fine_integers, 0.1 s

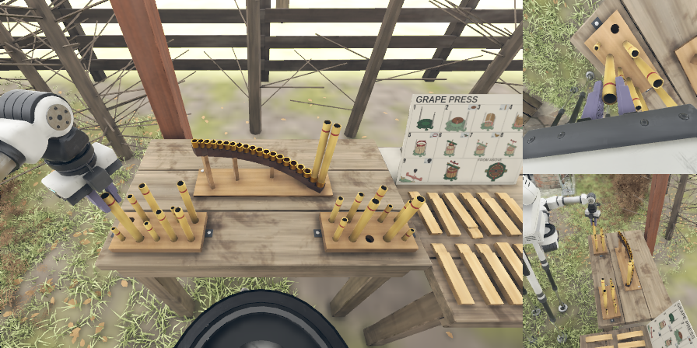R 549 325 197, 0 0 -100, 89 -46 0, 19. Base. Head 0 49. Camera 248 0 630, 66 0 -75, 0 -100 0
54886,32529,19694,-26804,-16370,-97,1873,0,0,0,-24,8511

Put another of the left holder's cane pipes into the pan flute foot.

55094,32337,23399,-26801,-16375,-122,24,0,3,0,-32,8511
